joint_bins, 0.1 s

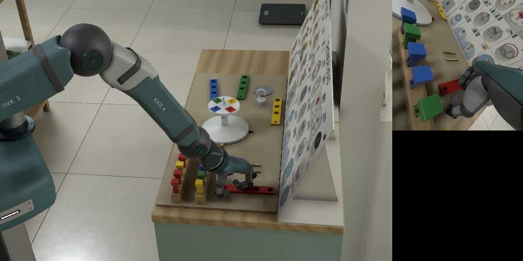R joints -89 67 85 -7 -2, 62 635 12, 2 -3 -100, 0 100 -3, 20, tips 16 22 107, 17 70 107, 6 44 75. Torso joints 734. Base. Camera 1092 89 1061, -74 33 -59, 44 89 -6

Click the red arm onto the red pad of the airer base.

128 128 128 127 127 55 128 128 128 128 128 128 128 128 128 128 128 128 128
